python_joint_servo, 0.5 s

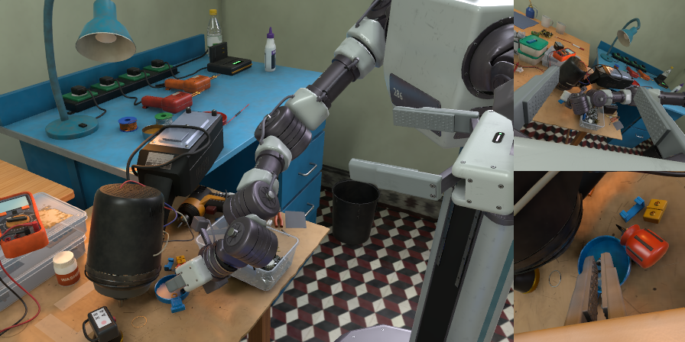R joints 51 -8 -78 58 -17 -89 -43, 623 42 14, 64 -39 -66, -69 -67 -27, 7. L joints -25 56 73 135 -58 37 -80, 362 314 426, 62 -77 -13, -75 -63 20, 104. Torso joints 771. Camera 601 714 639, -20 -85 -49, -97 23 -1
right.servo_j([0.891, -0.140, -1.367, 1.014, -0.293, -1.560, -0.745])
right.gripper.move(0.007)
left.servo_j([-0.435, 0.981, 1.272, 2.348, -1.012, 0.639, -1.394])
left.gripper.move(0.104)
torso.move(0.771)

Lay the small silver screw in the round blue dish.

right.servo_j([0.889, -0.132, -1.354, 1.068, -0.299, -1.602, -0.743])
right.gripper.move(0.017)
